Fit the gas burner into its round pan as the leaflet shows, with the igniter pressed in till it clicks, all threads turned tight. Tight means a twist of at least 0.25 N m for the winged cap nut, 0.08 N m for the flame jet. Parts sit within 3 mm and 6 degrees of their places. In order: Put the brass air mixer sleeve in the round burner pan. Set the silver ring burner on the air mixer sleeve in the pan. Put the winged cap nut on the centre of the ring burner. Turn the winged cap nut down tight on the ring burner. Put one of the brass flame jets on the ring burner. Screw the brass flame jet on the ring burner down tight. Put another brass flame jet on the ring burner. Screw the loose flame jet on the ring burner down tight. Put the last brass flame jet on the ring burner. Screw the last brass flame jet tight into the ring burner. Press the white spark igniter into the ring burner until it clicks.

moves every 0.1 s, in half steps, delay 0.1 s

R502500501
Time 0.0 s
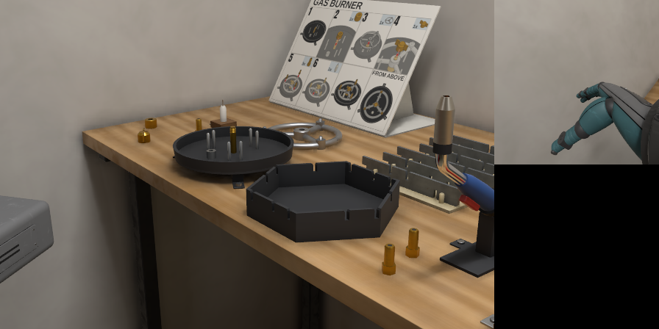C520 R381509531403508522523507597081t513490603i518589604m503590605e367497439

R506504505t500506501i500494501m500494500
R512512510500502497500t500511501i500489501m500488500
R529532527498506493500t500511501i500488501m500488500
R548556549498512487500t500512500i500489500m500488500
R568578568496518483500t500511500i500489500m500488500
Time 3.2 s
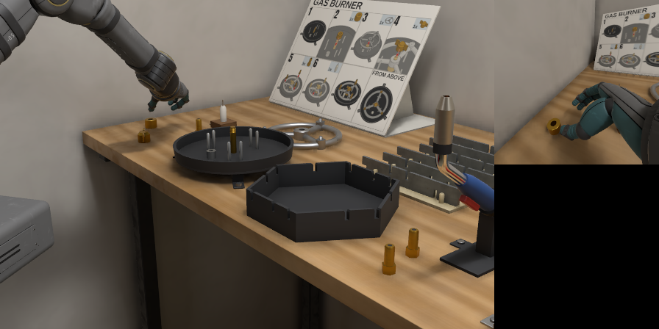C520 R451589603451566557576500565042t513512604i518566606m503567605e421516503

hold
hold
R500504497
R497508497
R489518504
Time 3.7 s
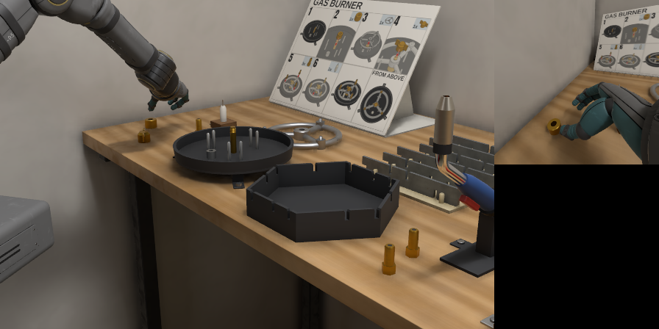C520 R451590603451566557576500565042t513512604i518566606m503567605e421516503

R481526513
R476532522
R477534527
R475534529
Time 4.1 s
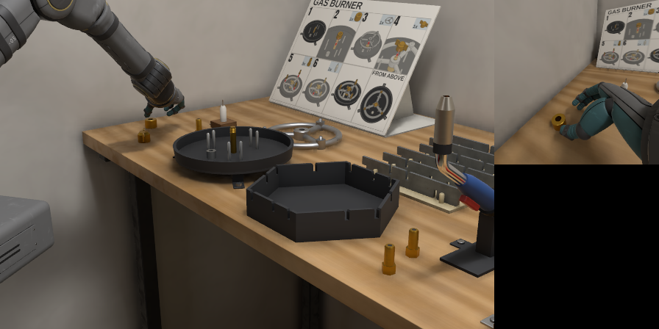C520 R447595607451566557576500565042t513512604i518566606m503567605e421519506

R475532529
R481524523
R487516515
R494508508
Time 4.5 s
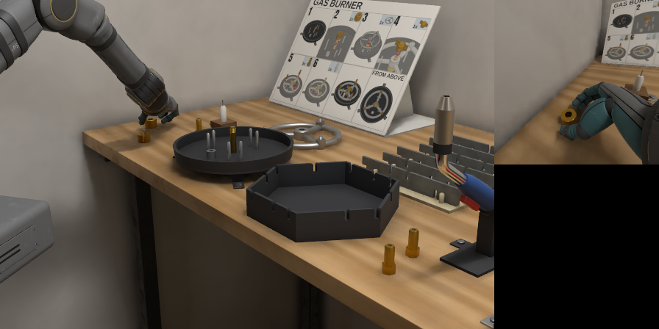C520 R444599611451566557576500565042t513512604i518566606m503567605e420523509

hold
hold
Rt500503500i500497500m500497500
Rt500505500i500495500m500495500
Rt500505500i500494500
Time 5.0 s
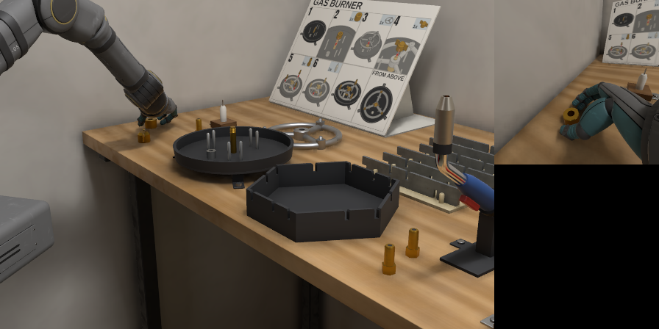C520 R444600611451566557576500565039t513513604i518565606m504566605e420524509

Rt500504500i500494500m500495500
Rt500504500i500494500m500495500
Rt500504500i500494500m500495500
Rt500504500i500494500m500495500
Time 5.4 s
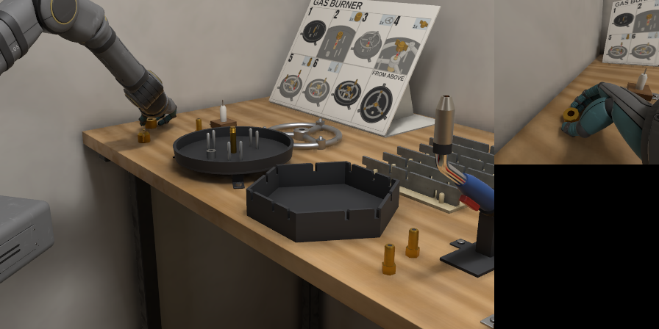C520 R444600611451566557576500565027t513519605i518557606m504559605e420524509

Rt500499500i500499500m500495500
Rm500495500
Rt500503500i500495499m500500499
Rt500511498i500492498m500500499
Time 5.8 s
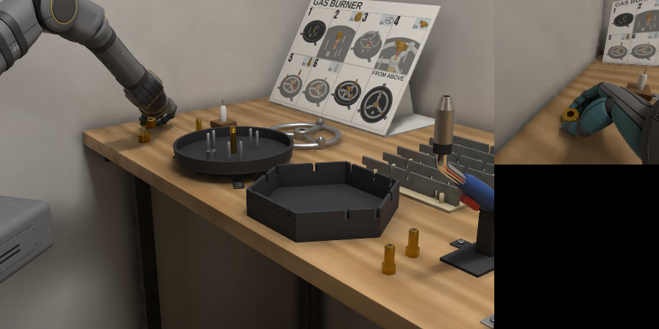C520 R444599611451566557576500565025t513517605i518556606m504555605e420524509

Rt501516496i500490497m500499499
Rt501516496i499489497m500497499
Rm500496499
hold
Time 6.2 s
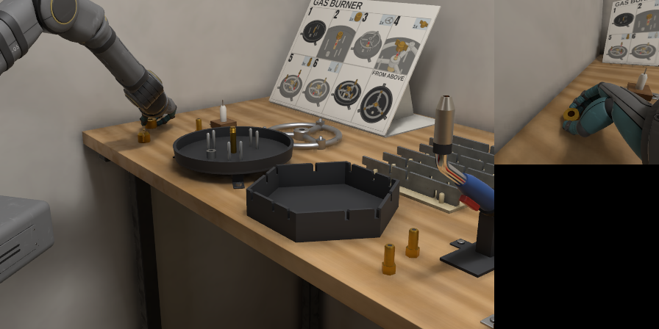C520 R444600611451566557576500565022t513521604i518555606m504556605e420524509

hold
R501492498
R504482495
R513456482500504500500
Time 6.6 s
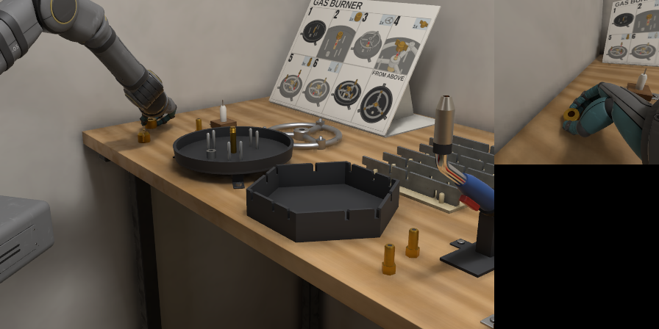C520 R444599611451566557576500565022t512521604i518554606m504556605e420523509

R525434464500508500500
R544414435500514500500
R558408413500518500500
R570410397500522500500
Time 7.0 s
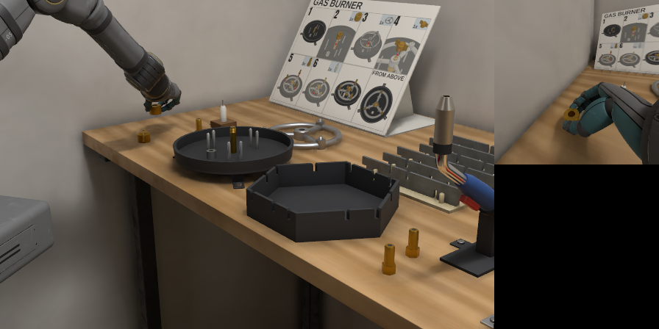C520 R452584599457566561581500558022t512521604i518554606m504556605e419512501

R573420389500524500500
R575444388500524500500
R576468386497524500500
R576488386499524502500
